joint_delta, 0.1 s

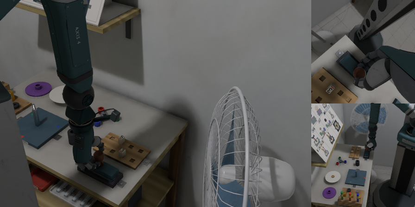R joints 81 47 130 3 164, 113 -362 77, 25 -55 -80, -33 72 -60, 26, tips 15 25 124, 24 67 125, 6 65 125. Torso joints 777. Camera -525 -35 785, 62 -52 -59, -62 -79 4

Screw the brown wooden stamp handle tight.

R499502498499516485t502518495i499492498m499492497
